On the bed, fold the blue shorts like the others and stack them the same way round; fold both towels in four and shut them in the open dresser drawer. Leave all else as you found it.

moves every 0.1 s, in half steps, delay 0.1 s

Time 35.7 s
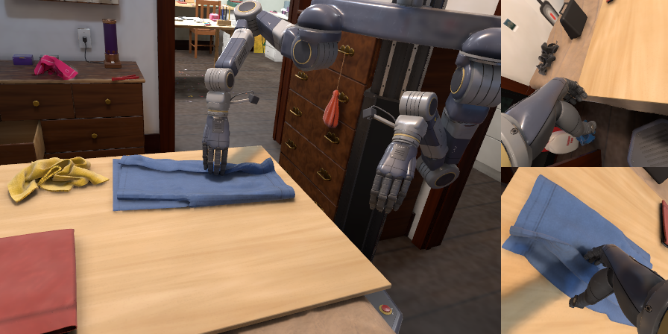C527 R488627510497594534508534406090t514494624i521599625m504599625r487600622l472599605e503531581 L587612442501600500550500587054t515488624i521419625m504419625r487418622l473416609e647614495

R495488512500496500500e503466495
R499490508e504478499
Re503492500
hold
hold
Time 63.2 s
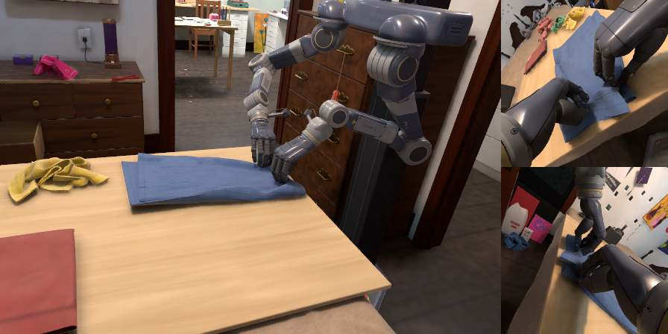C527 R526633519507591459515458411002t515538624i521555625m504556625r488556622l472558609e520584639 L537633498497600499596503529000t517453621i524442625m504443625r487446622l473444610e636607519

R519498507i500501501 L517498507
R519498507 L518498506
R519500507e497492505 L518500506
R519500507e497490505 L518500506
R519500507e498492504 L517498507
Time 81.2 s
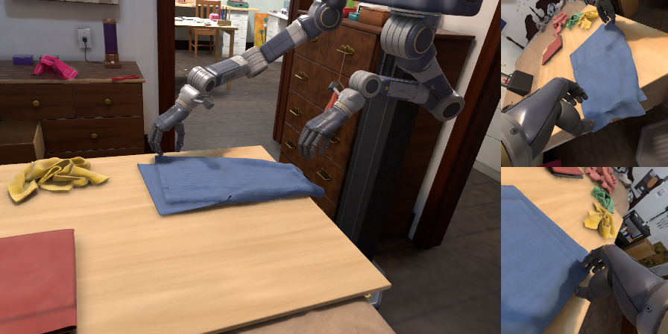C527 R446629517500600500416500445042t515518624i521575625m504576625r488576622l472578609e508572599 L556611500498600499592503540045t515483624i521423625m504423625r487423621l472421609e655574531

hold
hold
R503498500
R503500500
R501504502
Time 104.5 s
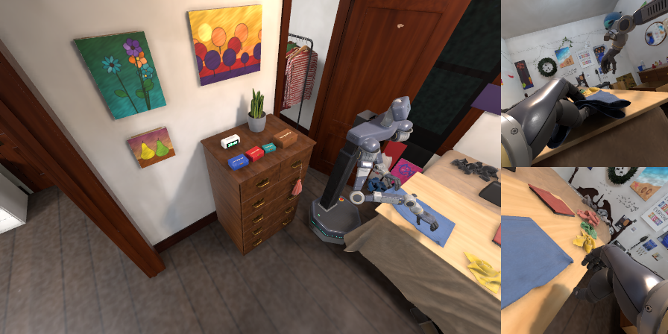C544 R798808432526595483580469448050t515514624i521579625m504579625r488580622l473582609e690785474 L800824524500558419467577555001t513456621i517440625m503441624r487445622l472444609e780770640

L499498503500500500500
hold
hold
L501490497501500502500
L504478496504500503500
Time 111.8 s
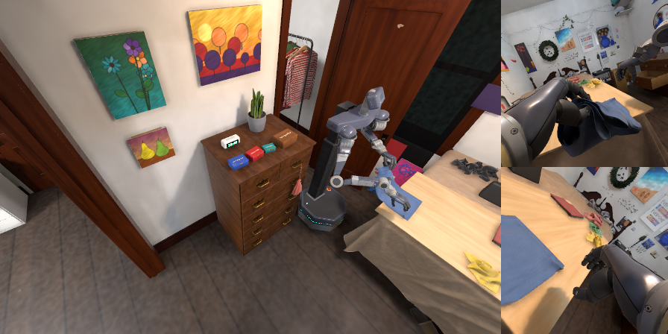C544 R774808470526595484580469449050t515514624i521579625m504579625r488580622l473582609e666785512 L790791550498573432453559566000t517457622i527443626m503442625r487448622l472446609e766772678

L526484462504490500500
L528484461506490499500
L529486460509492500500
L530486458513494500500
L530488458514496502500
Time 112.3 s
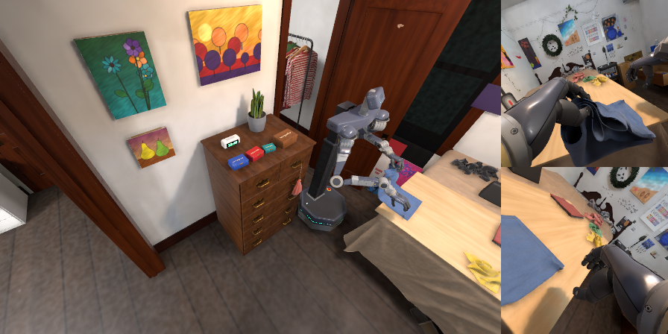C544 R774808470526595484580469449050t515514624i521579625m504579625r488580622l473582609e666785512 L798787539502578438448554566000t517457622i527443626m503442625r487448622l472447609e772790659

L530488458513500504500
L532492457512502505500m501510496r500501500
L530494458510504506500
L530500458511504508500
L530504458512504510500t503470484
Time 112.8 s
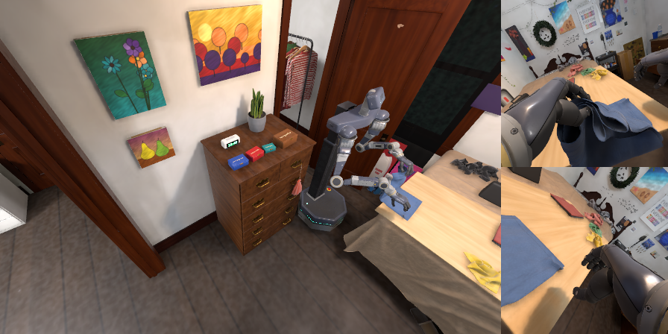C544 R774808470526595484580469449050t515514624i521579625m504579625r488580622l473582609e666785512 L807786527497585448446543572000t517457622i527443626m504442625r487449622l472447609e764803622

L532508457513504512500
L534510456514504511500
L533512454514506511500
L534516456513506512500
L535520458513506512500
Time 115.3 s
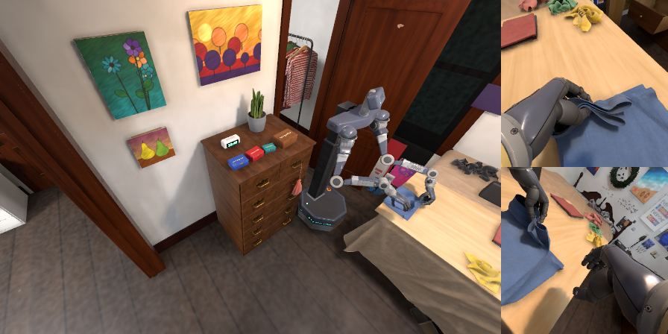C544 R774808470526595484580469449050t515514624i521579625m504579625r488580622l473582609e666786512 L835826490454588491444480580000t516457623i527444625m504443625r487449622l472447609e783777563

hold
L499500503
hold
hold
L497498504499500498500
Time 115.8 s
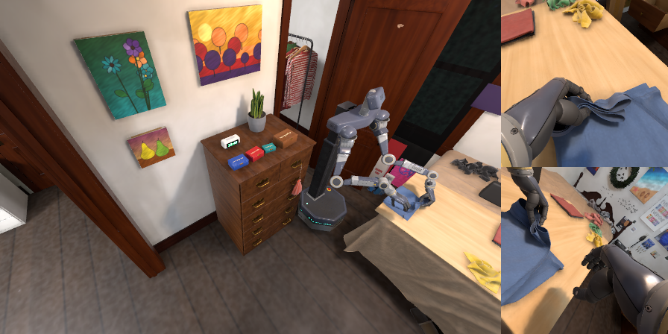C544 R774808470526595484580469449050t515514624i521579625m504579625r488580622l473582609e666785512 L835827489454588492444479580000t516457623i527444625m504443625r487449622l472447609e784776562

L496486506498500496500
L493474508497500495500e481502498
L490466512497500495500
L488462513496500493500
L489460514498500492500
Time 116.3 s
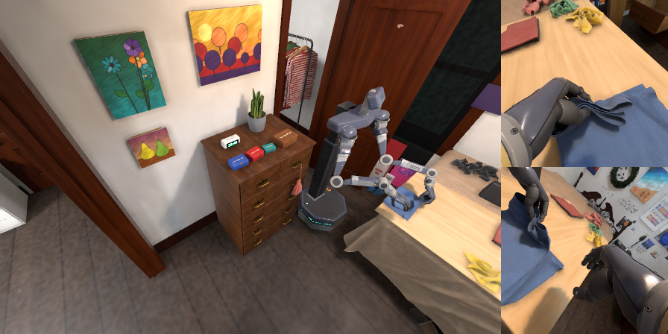C544 R774808470526595484580469449050t515514624i521579625m504579625r488580622l473582609e666785512 L834821491459591489443484580000t516457623i527444625m504442625r487449622l472447609e778778563

L489460514498502492500
L488458517495502491500
L485458519495502491500
L485456519495500491500
L482454522495500494500
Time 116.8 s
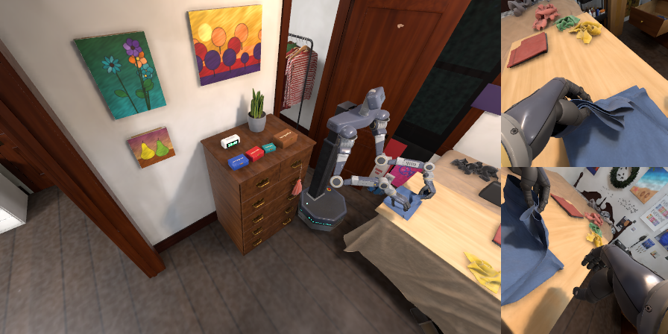C544 R774808470526595484580469449050t515514624i521579625m504579625r488580622l473582609e666785512 L831810495467593486442492581000t516457623i527444625m504442625r487449622l472447609e772782566

L480450526493500495500
L479446529493500495500
L478444531493502495500e479506504
L475446535493502495500e479506504
L475452535493500495500
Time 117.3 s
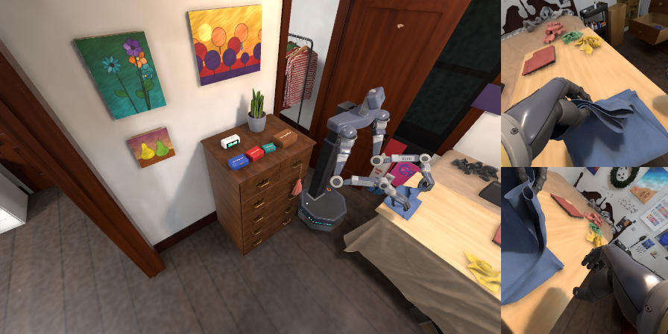C544 R774808470526595484580469449050t515514624i521579625m504579625r488580622l473582609e666785512 L825795503473594480442501582000t516457623i527444625m504442625r487449622l472447609e766785568

L475458535491500496500
L476470532493500495500
L477486530496500496500
L480514526502502499500
L482540522510500502500
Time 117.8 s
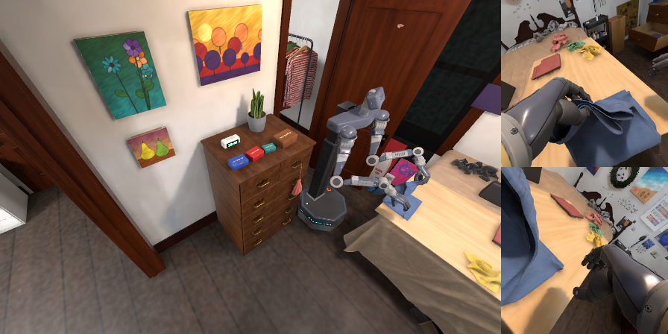C544 R774807470526595484580469449050t515514624i521579625m504579625r488580622l473582609e666785512 L819789510477594475442508581000t516457623i527444625m504442625r487449622l472447609e763788573

L488554515513500504500
L495558507514500506500
L503556496517500507500
L510552488519500506500
L515548481519500506500e511482472
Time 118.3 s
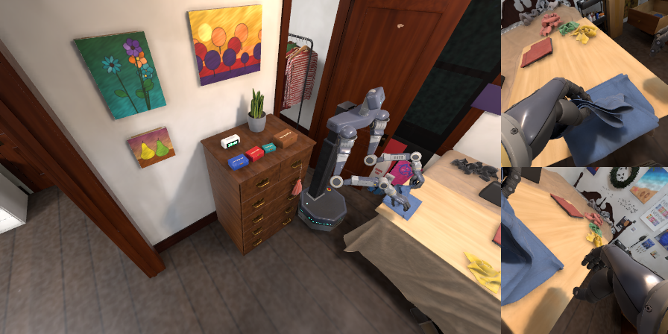C544 R774808470526595484580469449050t515514624i521579625m504579625r488580622l473582609e666785512 L818806511472595490442491581000t516457623i527444625m504442625r487449622l472447609e763791577

L518548478519498506500
L519544475516500505500
L519540475516500505500
L520536477516500505500
L518532478515500503500
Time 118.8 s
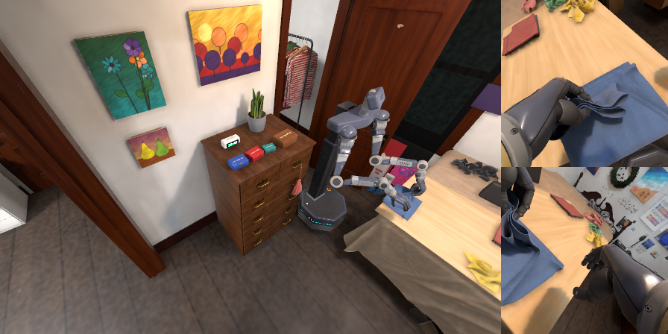C544 R774808470526595484580469449050t515514624i521579625m504579625r488580622l473582609e666785512 L823818505466594506443474578000t516457623i527444625m504442625r487449622l472447609e768785569

L519530475515500503500t504469483
L519528475513500504500
L519524475513500504500
L518522478513500504500
L518518478511500504500
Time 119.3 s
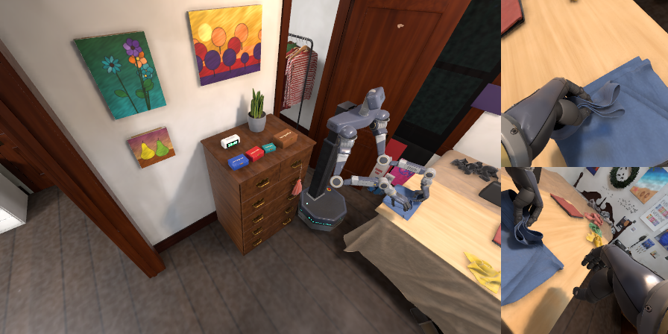C544 R774808470526595484580469449050t515514624i521579625m504579625r488580622l473582609e666785512 L828826498461590520445460574000t516457623i527444625m504442625r487449622l472447609e779776561

L515516481508500503500
L508508489505500502500
L501502497
hold
hold
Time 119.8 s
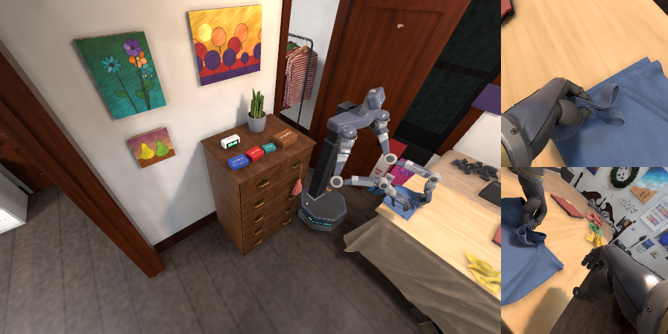C544 R774808470526595484580469449050t515514624i521579625m504579625r488580622l473582609e666785512 L830828495460588524446456572000t516457623i527444625m504442625r487449622l472447609e784771559

hold
hold
L499498503497500499500t503475487i493516493m501508496r500499500l500499501
L501498502t501491496i494508497m501504499r500496500l500496501
L501498502499500498500t500506501i496499500m500498500r500492500l500494500
L501498502499500498500t501510502i498497500m500497500r500492500l501494499
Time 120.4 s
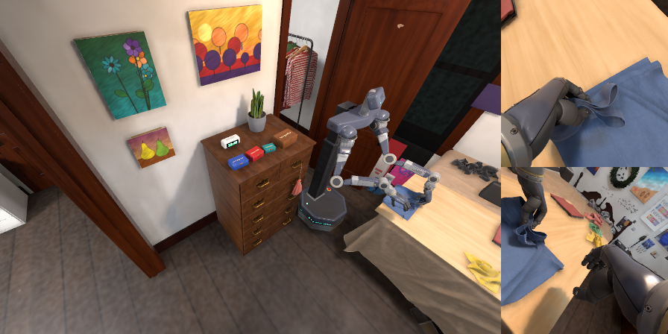C544 R774808470526595484580469449050t515514624i521579625m504579625r488580622l473582609e666785512 L830828495460589523446457572001t514458623i522443626m504442625r487446622l472444610e784772559

L500500500497500499500t502509502i498497500l500494500
L500500500497500499500t501509500i499495499m500496500r500495500l500494500
L500498500t501507500
L500498500499500498500t500504500i500496500m500496500r500496500l500496500
L502498499496500497500t500502500i500496500m500496500r500496500l500495500
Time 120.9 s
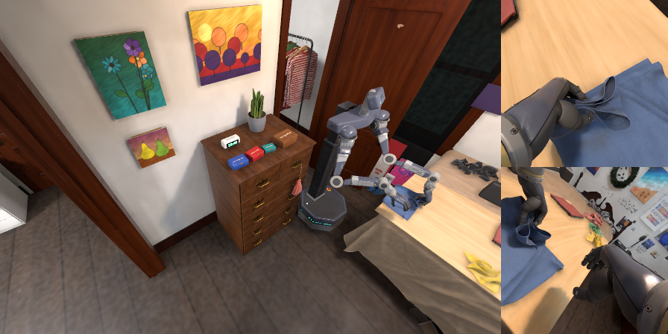C544 R774808470526595484580469449050t515514624i521579625m504579625r488580622l473582609e666785512 L831828495461590522445459573020t516472624i521437625m504437625r487437622l473435609e783772559

L502498499496500496500
L504498498494500496500t500502500i500497500m500497500r500497500l500497500
L504498496493500495500
L504498494492500493500t500503500i500497500m500497500r500497500l500497500
L504498491489500492500l500498500
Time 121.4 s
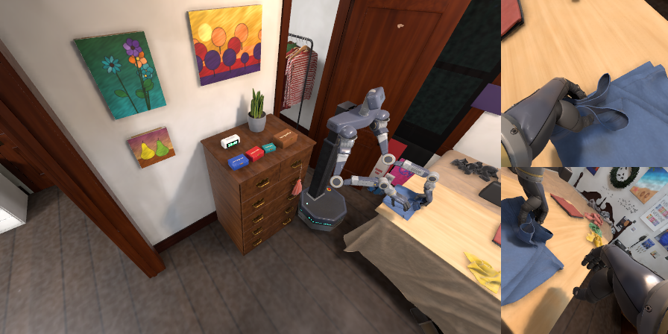C544 R774808470526595484580469449050t515514624i521579625m504579625r488580622l473582609e666785512 L832828493465592518444464574026t515474625i521433625m504433625r487433622l473430609e782774560

L506500490490500494500t500503500i500497500m500497500r500497500l500497500
L510500488492500493500
L509500487492500493500t500503500i500498500m500498500r500497500l500497500
L509498487490500494500t500502500
L509498487489500492500m500499500
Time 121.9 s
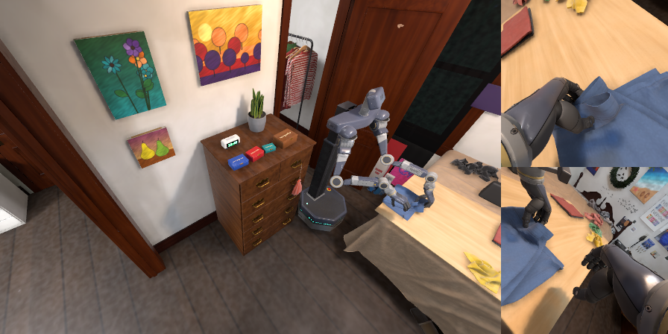C544 R774808470526595484580469449050t515514624i521579625m504579625r488580622l473582609e666785512 L835829489472595509442475577034t515478624i521429625m504429625r487428622l473426609e781775561

L510498488489500492500
L508498489489500492500
L509498487488500490500
L508498485488500490500
L510498484487500493500
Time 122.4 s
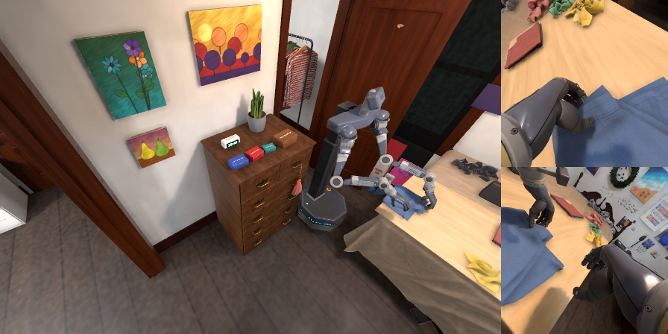C544 R774808470526595484580469449050t515514624i521579625m504579625r488580622l473582609e666785512 L838829484479598499440488579035t515479624i521428625m504428625r487427622l473425609e779777562

L511498486487500493500
L512498487488500490500
L509498487488500490500
L510498488489500492500
L510498488489500492500t500501500i500499500m500499500r500499500l500499500e497498499
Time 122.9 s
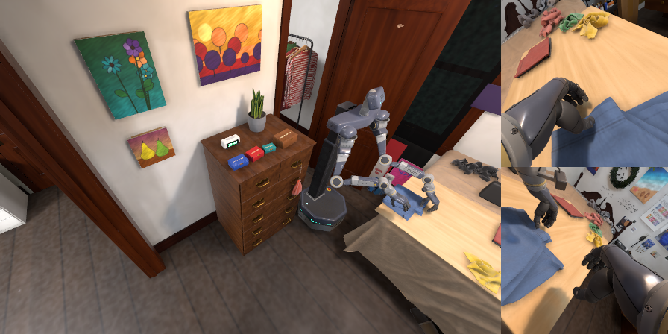C544 R774808470526595484580469449050t515514624i521579625m504579625r488580622l473582609e666785512 L841829479487598488440502580035t515479624i521428625m504428625r487427622l473425609e779778563

L511490490487500491500
L510480488487500491500i500498500m500498500r500499500l500499500
L512472492489500492500t500501500m500499500
L510466493489500492500t500502500i500498500m500498500r500498500l500498500
L507464496489500492500
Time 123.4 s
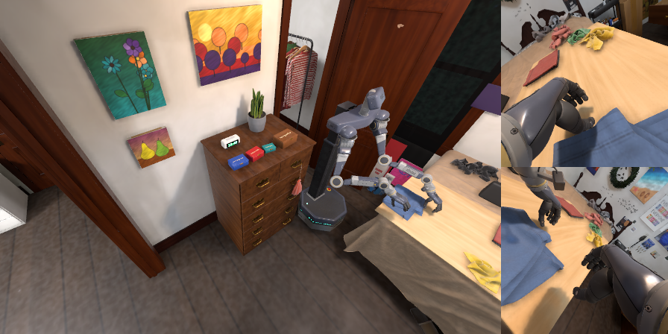C544 R774808470526595484580469449050t515514624i521579625m504579625r488580622l473582609e666785512 L845824475495597478441515579038t515480624i521426625m504426625r487426622l473424609e778779564

L504464503490500494500t500504500i500497500m500497500r500496500l500497500
L503466510493500495500
L498468514494500496500t500504500i500496500m500497500r500497500l500497500
L497466520494500496500t500503500m500497500r500497500l500497500
L496466527496500496500t500503500i500497500m500497500r500497500l500496500
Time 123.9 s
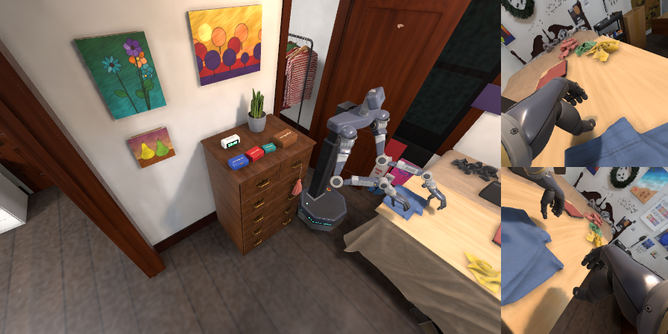C544 R774808470526595484580469449050t515514624i521579625m504579625r488580622l473582609e666785512 L845816476500596471442524578046t515484624i521423625m504423625r487422622l473420609e775781565

L494466532496500496500t500504500i500497500m500496500r500496500l500496500
L493464535494500496500i500497500l500497500
L491464540494500496500t500504500i500496500m500496500r500496500l500497500
L489466541496500497500
L493478526
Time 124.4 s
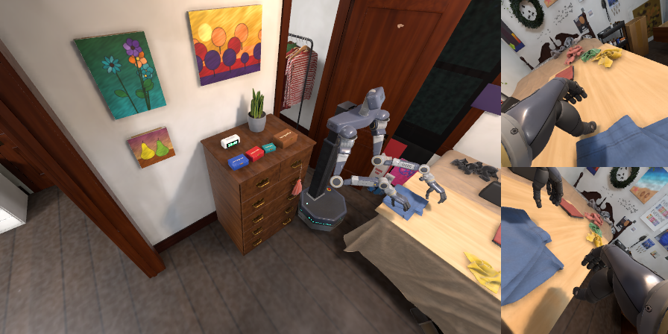C544 R774808470526595484580469449050t515514624i521579625m504579625r488580622l473582609e666785512 L844805485505594465443531576057t515489624i521417625m504417625r487416622l473414609e770788572

L496492509
hold
hold
L501498502
hold
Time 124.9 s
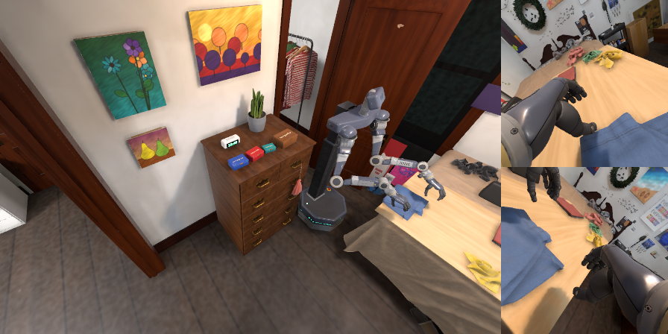C544 R774808470526595484580469449050t515514624i521579625m504579625r488580622l473582609e666785512 L843803487505594465443531576059t514490624i521416625m504416625r487415622l473413609e770788572

L501498502
L501498502
L501498502
L501498502
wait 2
R481498503501500502500 L494498514497500499500e490506507
R459500503503500505500 L489500528495500498500e485514519
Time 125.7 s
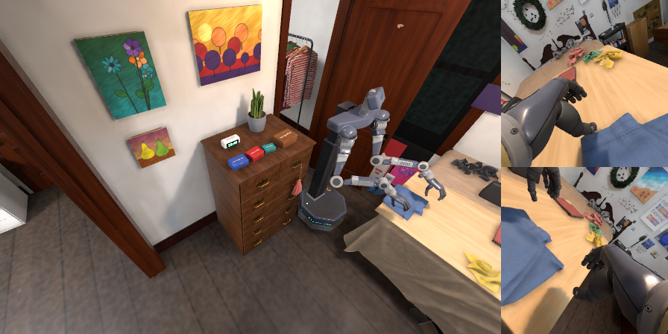C544 R773808470525595484580470448050t515514624i521579625m504579625r488580622l473582609e665785512 L843803488505593464443532576059t514490624i521416625m504416625r487415622l473413609e769788573

R445500503504502507500 L485498537494502496500
R439500504506502508500 L483498542493502495500
R431502506507500510500 L483502547491502496500
R425502507508500512500 L483502551490502498500
R421504508509502513500e455492518 L480502557489502496500
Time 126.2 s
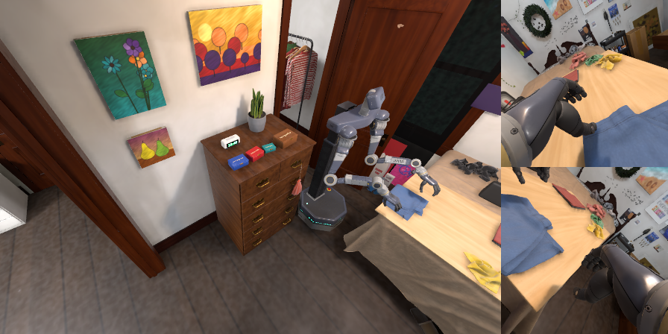C544 R755808471517598489582480446050t515514624i521579625m504579625r488580622l473582609e654786518 L839803500508590457445540574059t514490624i521416625m504416625r487415622l473413609e765796585

R418506510509502513500e454492519 L476504559488502495500
R417510513509502513500e456494524 L475504562488502495500
R419512517510502515500e457492526 L474504565488502495500
R421512522508502516500 L473506565488502495500
R426516526510502515500 L471506566487502496500l500499500
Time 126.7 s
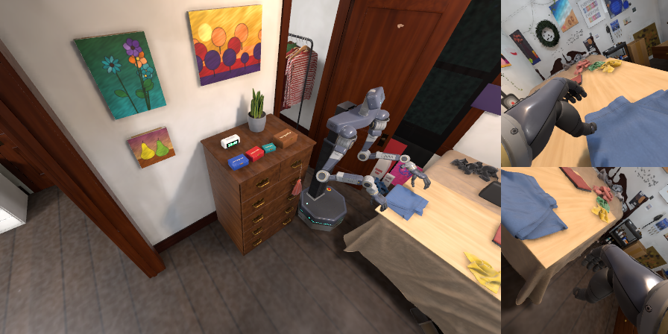C544 R731811475504600497582495443050t515514624i521579625m504579625r488580622l473582609e642784526 L832804516512584447449551570059t514490624i521416625m504416625r487415622l473413609e762802613

R432522530513502516500 L470506565487504496500
R438530532512502519500 L472508564487504496500t500503500i500497500m500497500r500497500
R440542533511502517500 L473514561488502495500l500499500
R443552533513502516500e475496535 L472518559488502495500t500504500i500496500m500496500r500497500l500497499
R447560532513502516500e478496531 L472522555489502496500t501504500i500497500m500497500r500497500l500496499
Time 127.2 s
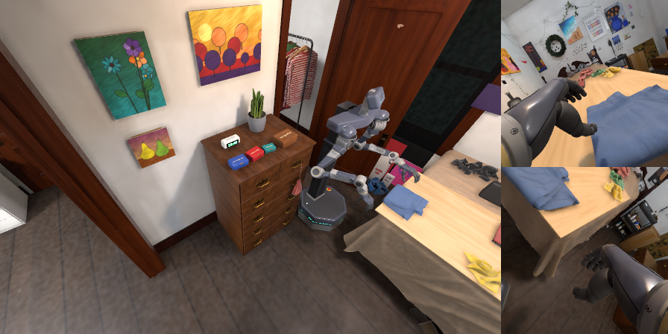C544 R715820483491599507581511442050t515514624i521579625m504579625r488580622l473582609e636784534 L825806531514577438453560564064t514493624i521413625m504413625r487412622l472412609e764799641

R453564531510502515500e482498531 L473526549491502496500t501504500i500496500m500497500r500497500l500498500
R459564530509502513500e480492523 L476530546491502496500t500503500i500497500m500497500r500497500l500498500
R463564530508502512500e471474501 L480530544491500496500t500504500i500496500m500496500r500496500l500497499
R469560527508500512500e467464483 L481526539493500495500
R474554524507500510500e473462473 L480522532494502496500t500503500i500497500m500497500r501497500l500497499e541458533
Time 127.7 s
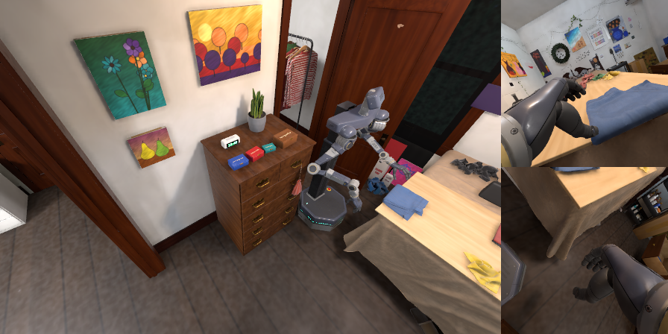C544 R703838491478596516577527442050t515514624i521579625m504579625r488580622l473582609e629781540 L819814544517571432456568559075t515499625i521408625m504408625r487407622l472407608e777783667

R480548522506502508500e479466472 L482520527494502496500e526470520
R482538518505502506500e488474477 L487516522495500498500r500499500e520478512
R490520512e494486488 L493508513497500499500e513488507
L498504505e504498503
hold
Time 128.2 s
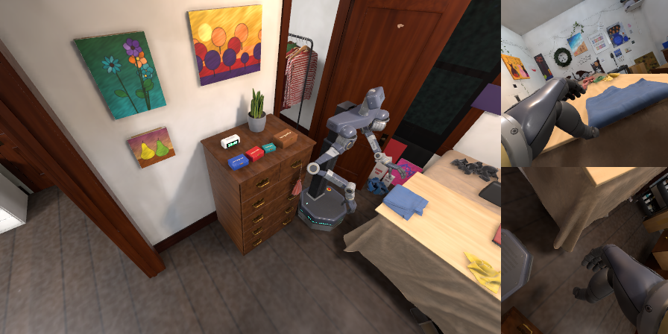C544 R698848496473594521575534443050t515514624i521579625m504579625r488580622l473582609e625773534 L815818549518568429458571557080t515501624i521406625m503406625r487405622l472405607e784775672

R500498500
hold
hold
hold
L498500501
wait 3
R512494505499500498500t500499500i500501500m500501500r500501500l500501500 L498500501
R524490508497502495500t500498500i500502500m500502500r500502500l500502500 L497500499499500498500
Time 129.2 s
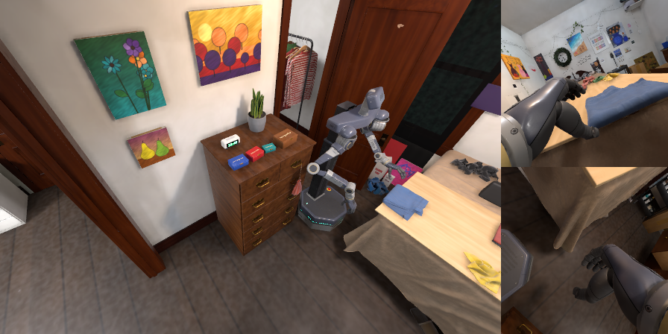C544 R698847496473594521575534443050t515514624i521579625m504579625r488580622l473582609e625774534 L815818549518568429458571557080t515501624i521406625m503406625r487405622l472405607e784775672

R530486511496502493500e504498491 L497502499
R534484514498502492500t500497500i500503500m500503500r500503500l500503500e503490479 L498504501497498499500
R539482514498502492500e505498484 L498504501496498497500
R542482517497502490500t500496500i500503500m500503500r500503500l500503500 L498504501
R547480517499502489500 L497504499498500496500
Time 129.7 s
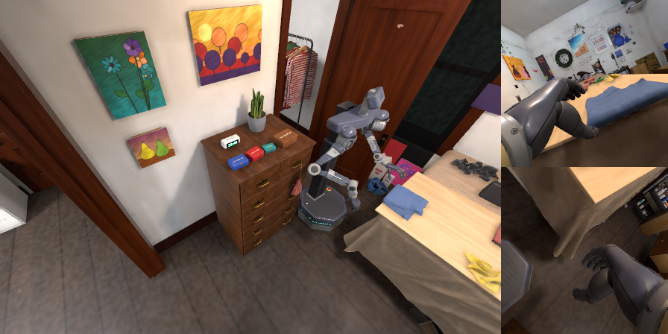C544 R708843499480596519576527441057t515511624i521583625m504583625r488583622l473586609e627774532 L815819549520566428459573555080t515501624i521406625m503406625r487405622l472405607e784776671

R549478518498502487500t500497500i500503500m500503500r500503500l500503500 L497504499
R549478518496504488500t500498500m500503500r500503500 L497504499496498497500
R551478517496504488500t500497500i500503500m500503500r500503500l500502499 L495506498496498497500
R554480518497504486500t500497500i500503500m500503500r500503500l500502499 L495506498498498496500
R555480519496504484500t500497500i500503500m500503500r500503500 L497506499498498496500
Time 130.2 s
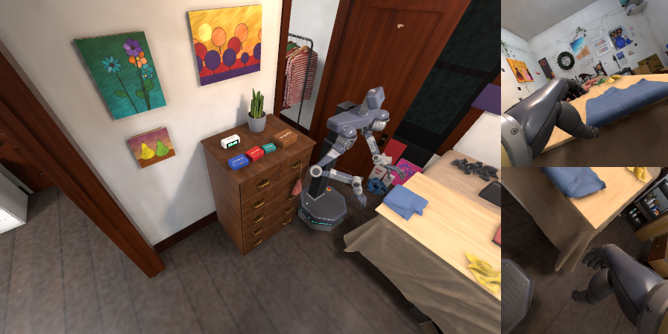C544 R723838503492598517577517438065t515507624i521587625m504587625r487588622l473589609e632781534 L814821548522564426460575553080t515501624i521406625m503406625r487405622l472405607e783778670

R553480520496504484500t500496500i500504500m500504500r500504500l500503499 L497508499496498496500
R552482519496504484500 L496508497
R551486517496504484500t500495500i500504500m500504500r500504500l500504499e521518503 L496508497496500497500
R548488516495504485500t500497500e516508492 L497508499496498496500
R546492515488504481500t500497500i500503500m500503500r500503500l500502499e508504498 L498508496496498496500
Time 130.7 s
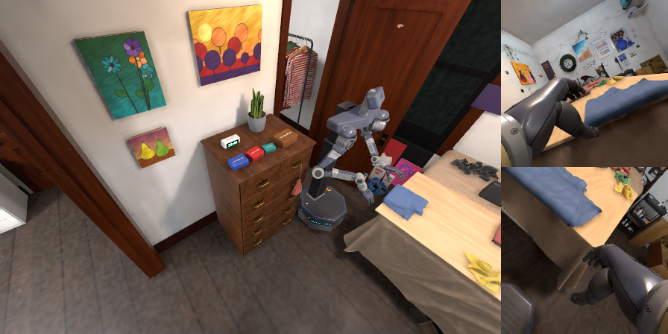C544 R738833508507599514576504435076t515501624i521592625m504592625r487593622l472594607e638786535 L814823547525561425462578550080t515501624i521406625m503406625r487405622l472405607e783780668

R542496517482504478500e503504510 L498510496497498495500
R539496519478506475500e500508522 L496510497497498495500
R537496519477506476500e502512530 L496510497496498496500
R535496520475506477500l500499501e505514531 L496510497
R534498519475506477500e504506504 L496510497496500497500
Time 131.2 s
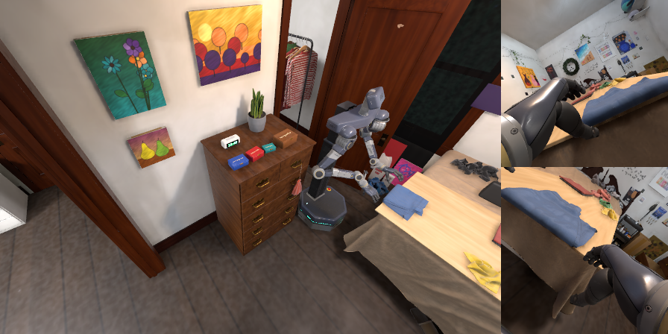C544 R751832512528596495571476433080t515499624i521594625m504595625r487595622l472595607e639789541 L813826546529557423465581547080t515501624i521406625m503406625r487405622l472405607e783783665

R531500518475506477500l501500500e511490452 L498510496496498496500
R530500519477506476500l500501500e525482413 L497510495496498496500
R530498514476504474500e542486411 L497510495497498495500
R530496511476504474500e552496434 L498510496498498496500
R528496511478506475500e553506462 L499510498
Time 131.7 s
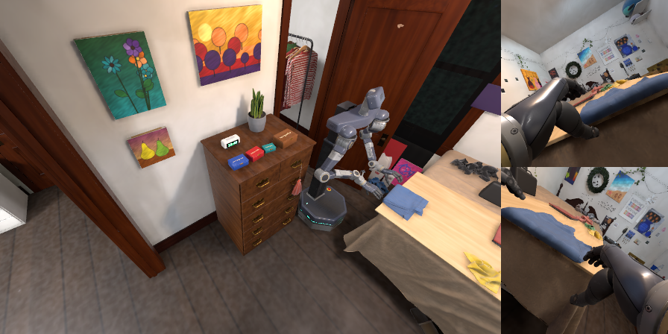C544 R760832515547584472559446440081t515499624i521594625m504595625r487595622l472595607e648786523 L813829544533553422467584543080t515501624i521406625m503406625r487405622l472405607e782785662

R526496511479506477500e547514487 L499510498497500499500
R524498508480506479500e539520507 L500510496
R522500504481504480500e532524520 L499508494
R521502503482504482500 L500508496
R521502501483504484500 L500508496
